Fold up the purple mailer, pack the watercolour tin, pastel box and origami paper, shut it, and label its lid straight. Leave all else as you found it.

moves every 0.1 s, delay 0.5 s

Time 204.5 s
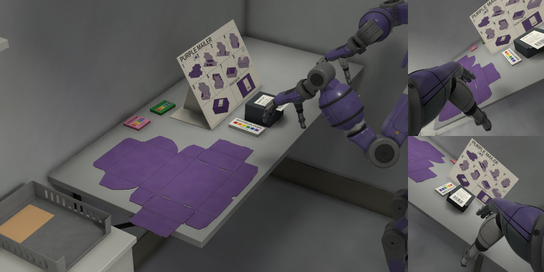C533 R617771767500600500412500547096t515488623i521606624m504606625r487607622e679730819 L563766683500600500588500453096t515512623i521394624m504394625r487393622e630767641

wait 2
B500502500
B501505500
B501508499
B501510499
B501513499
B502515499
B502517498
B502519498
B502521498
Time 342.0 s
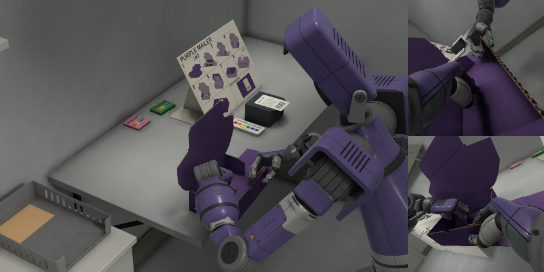C533 R542806661454538420413499550018t516528624i521559623m504564623r487562621e659788677 L512814649494598520457515411000t511457622i522454624m503447625r487449622e520786550

R516499520501500499500t500495500i500502501m500504501r500503500
R521497523502500499500t500491500i501503500m500508500r500507500
R525496525503500498500t501493500i500503500m500507500r500508500
R519497518i500504500m500505500r500507500
R508499507501500499500t500498501
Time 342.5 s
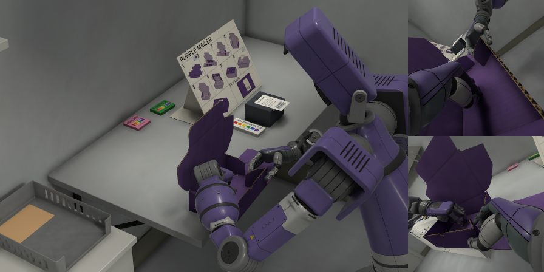C533 R545806668453539420414499550041t514520624i520578625m504575625r487574622e661786678 L512814649494598520457515411000t511457622i522454624m503447625r487449622e520786550

hold
hold
hold
R502499506506498504500m500499500r500499500
R505498512512496509500t500501500
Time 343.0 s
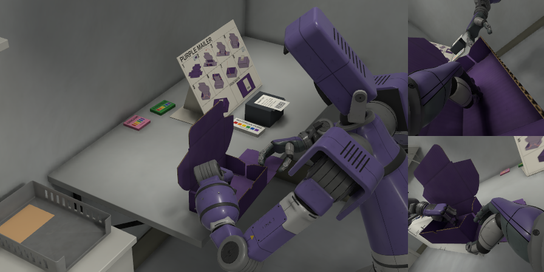C533 R554805677454543422414499551054t515512624i521581625m504582625r487582622e668780679 L512814649494598520457515411000t511457622i522454624m503447625r487449622e520786550

R506498515514495510500i500499500
R506499515514495510500i501500500r500499500
R505500514514495510500t500505500i500497500m500499500
R504502513514495511500t500501500i500499500m500498500r500499500
R503503513515495510500t500504500i500497500
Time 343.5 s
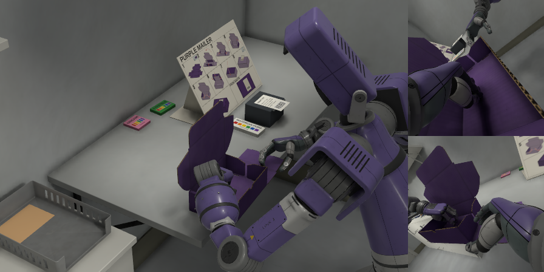C533 R555804679453546425413490548054t515512625i521581625m504581625r487581622e668782677 L512814649494598520457515411000t511457622i522454624m503447625r487449622e520786550

R503503513515495510500t500500499i500499500m501500500r500498500
R504502513514495510500m500499500
R505502514514495511500t500500499r500498500
R505501514514495510500t500500501i500499500m500498500
R506500514515495510500t500501501i500498500m500498500r500498500
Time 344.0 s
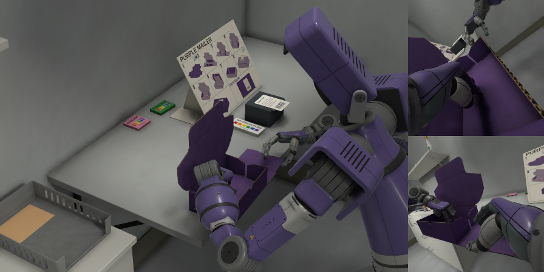C533 R558805687450556434414462533049t515515625i521579625m504579625r487580622e665787673 L512814649494598520457515411000t511457622i522454624m503447625r487449622e520786550

R506499514515495510500t500504500i500497500
R507499514514495510500t500502500i500498500m500498500
R507499514514495510500t500504500i500498500r500499500
R506501513514495510500t500499500i500499500m500499500r500499500
R505504513514495510500t500499500
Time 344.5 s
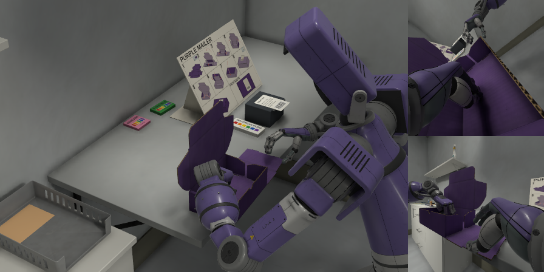C533 R561806694444562445421440513047t515516625i521577625m504578625r487578622e661791671 L512814649494598520457515411000t511457622i522454624m503447625r487449622e520786550

R504506512514496510500t500499500
R503508512514496510500i500501500
R502509510514495509500
R501507507509497506500
Re500498503
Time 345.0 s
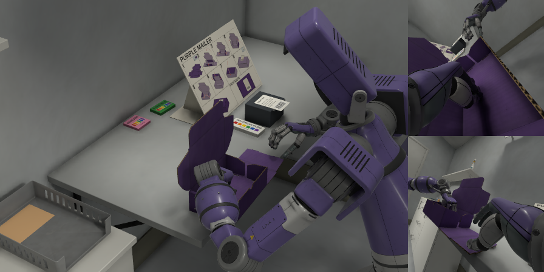C533 R564806702435564458435425486042t515518624i521575625m504576625r487576622e656792672 L512814649494598520457515411000t511457622i522454624m503447625r487449622e520786550

hold
hold
R497515496500499500500
R493527492
R488517486499497501500
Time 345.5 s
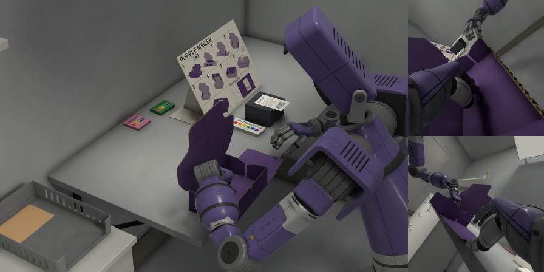C533 R565809706430562465445422471042t515518625i521576625m504576625r487576622e652793674 L512814649494598520457515411000t511457622i522454624m503447625r487449622e520786550

R485495481499496502500
R487474484499496501500
R490461489500496499500
R488455489501495498500
R483456484502493497500
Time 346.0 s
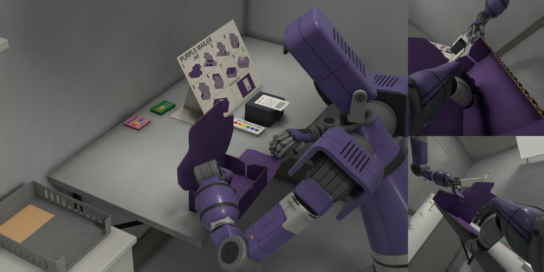C533 R563816702430561463446421470042t515518625i521576625m504576625r487576622e649795672 L512814649494598520457515411000t511457622i522454624m503447625r487449622e520786550

R479461478502492497500
R476467474502492498500e490493517
R472472470501492498500t500502500
R470478468501492498500t500503500
R469484467502493498500
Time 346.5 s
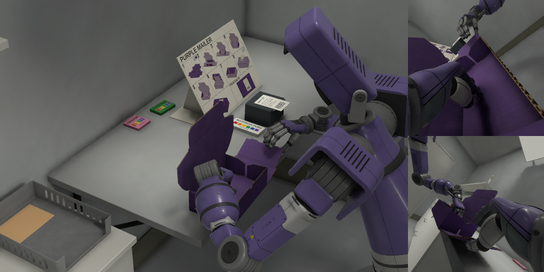C533 R556797694435563457448423464044t515517625i521576625m504576625r487576622e649793676 L512814649494598520457515411000t511457622i522454624m503447625r487449622e520786550

R473490473502493498500t500503499
R487495494502494498500
R501499518502494498500
R513503538502494499500
R519504548501494499500
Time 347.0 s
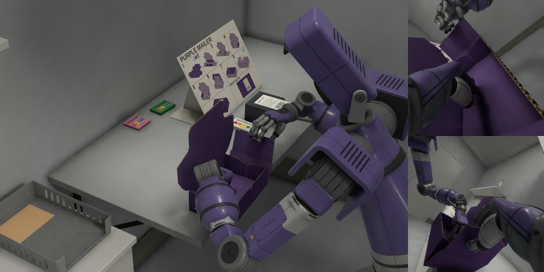C533 R542783678445568451450427454043t515518625i521576625m504576625r487576622e640791684 L512814649494598519457515411000t511457622i522454624m503447625r487449622e520786550

R522505550501494499500
R521506547500495499500
R514504530t500499501
R505502511
hold
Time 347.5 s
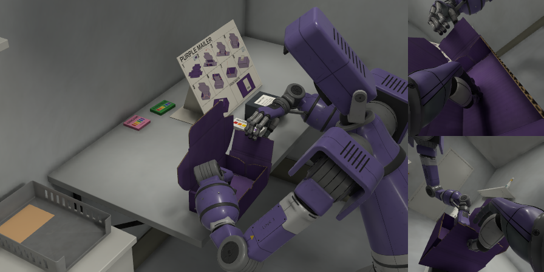C533 R544783688453571448453430446041t515519624i521576625m504576625r487576622e634786691 L512814649494598520457515411000t511457622i522454624m503447625r487449622e520786550

hold
hold
R510514515501500499500t500498500i500502500m500502500r500502500
R519527529502500499500
R521534535t500496500i500503500m500504500r500504500
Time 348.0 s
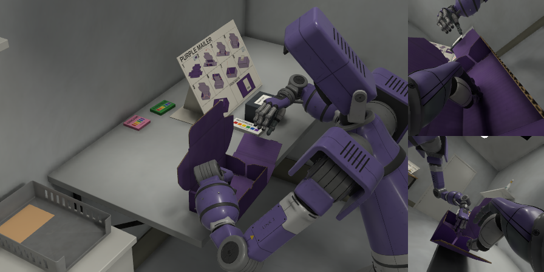C533 R550784700456571446455430444042t515518625i521576625m504576625r487576622e632781696 L512814649494598520457515411000t511457622i522454624m503447625r487449622e520786550

R515536531502500499500t500498500m500502500r500502500
R506537520t500497500i500503500m500502500r500503500
R497534506501499498500i500502500
R488522491m500501500r500501500
R482505480
R480489474500498501500e503508493
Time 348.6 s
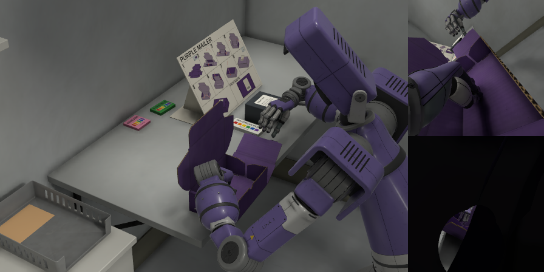C533 R557795712456573447455431443048t515516625i521578625m504579625r487579622e631779698 L512814649494598520457515411000t511457622i522454624m503447625r487449622e520786550

R481479474498497502500e501504496
R482476475497496502500e496504496
R481477473496495502500t500499500m500501500r500501500e492506495
R481481472496495503500
R480485471496495503500i500501500m500502500
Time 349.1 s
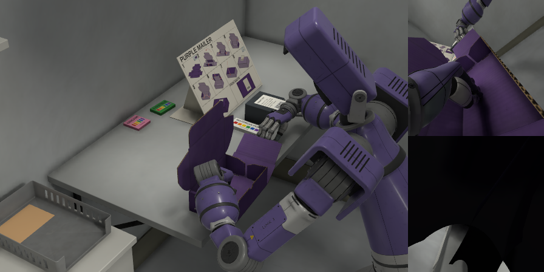C533 R552804708458574447455432442052t515514625i521580625m504580625r487581622e627782696 L512814649494598520457515411000t511457622i522454624m503447625r487449622e520786550

R481491473496496502500
R482496474497496502500t500497500i500503500m500504500r500502500
R485500476499497501500m500504500
R486503478502499499500m500504500r500502500
R488506480505500497500t500498500i500504500r500502500
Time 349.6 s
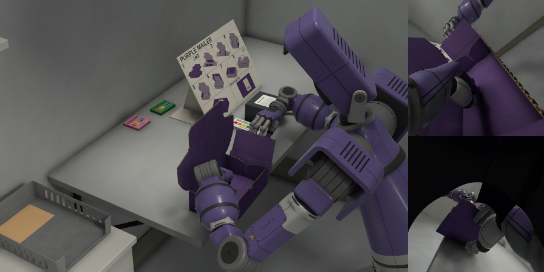C533 R543793693460569439463427442053t515513625i521581625m504580625r487582622e623785693 L512814649494598519457515411000t511457622i522454624m503447625r487449622e520786550

R489509482507500496500t500500499i500502500m500499500r500501500
R490511485509500495500
R492512488509500494500t500502500i500498500m500497500r500497500
R495511492508500495500t500503500m500499500
R497509496506500497500t501512500i500493500m500497500r500494500
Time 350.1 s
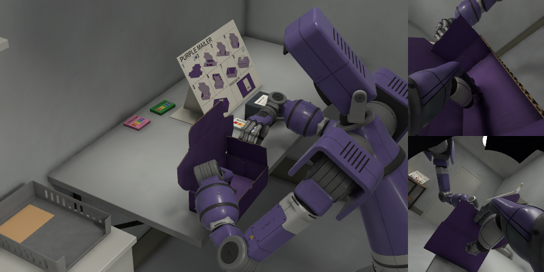C533 R535793681463570439465428440059t515510625i521583625m504585625r487584622e619788689 L512814649494598519457515411000t511457622i522454624m503447625r487449622e520786550

R497508498505500497500t502522497i500488499m500494499r500496500
R497508498505500496500t502525495i500485498m500491499r500496500
R498508498509500495500t502525493i500481497m500489499r500495500
R497508496513500493500t501514497i500490499m500495500
R496509494515500491500t500508499m500497500r500493500
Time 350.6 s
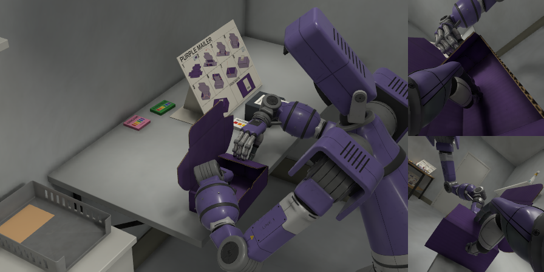C533 R532798676469580449460440431053t515515624i521581625m504584625r487581622e618788689 L512814649494598520457515411000t511457622i522454624m503447625r487449622e520786550

R496511493516500490500t500500501i500499500m500501501 Li502494502
R496514493517500490500t499495502i500502501m500502501
R496516493517500490500t500497501
R496516495517500490500i500501500
R497516497517500490500t501506499i500496500m500497500
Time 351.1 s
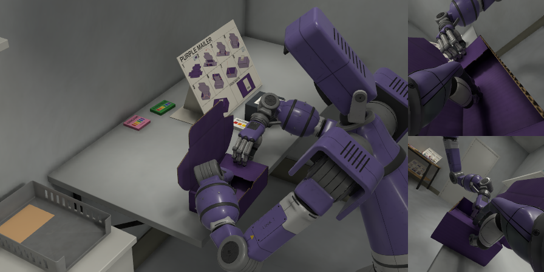C533 R532801676478591465454459422025t516531622i521569624m504572624r487573622e618785692 L512814649494598519457515411000t511457622i522455624m503447625r487449622e520786550

R498516498515500491500t501507499
R499514499511500494500t501508499
R500508501503500498500t501510498i500496499m500497499r500498500
R501503503496500502500t501511498i499495499
R502501504493500504500t501511498i499494499m500497500
